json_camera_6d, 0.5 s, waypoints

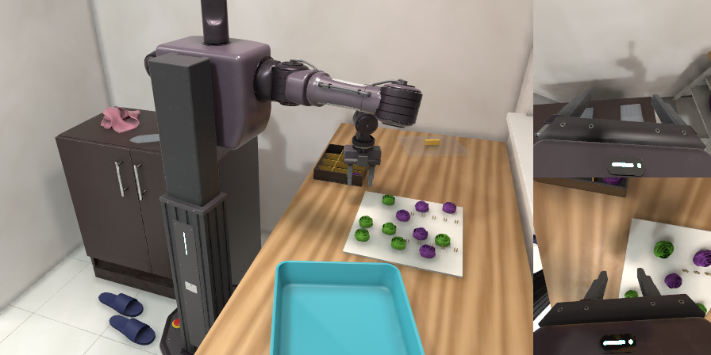R 303 13 1443, 3 87 48, 99 4 -13, 54. L -163 -398 1932, 24 23 94, 88 35 -31, 110. Base. Camera 809, -2 -88 -48
{"right": {"position": [0.303, 0.013, 1.443], "rotation": [0.134, -0.483, 0.865, 0.991, 0.043, -0.129], "gripper": 0.054}, "left": {"position": [-0.163, -0.398, 1.932], "rotation": [0.403, -0.908, 0.117, 0.884, 0.352, -0.308], "gripper": 0.110}, "base": [0.000, 0.000, 0.000]}

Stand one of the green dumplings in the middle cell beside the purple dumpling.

{"right": {"position": [0.283, 0.114, 1.294], "rotation": [0.572, -0.406, 0.712, 0.820, 0.261, -0.510], "gripper": 0.054}, "left": {"position": [-0.163, -0.398, 1.932], "rotation": [0.402, -0.908, 0.118, 0.884, 0.352, -0.307], "gripper": 0.110}, "base": [0.000, 0.000, 0.000]}
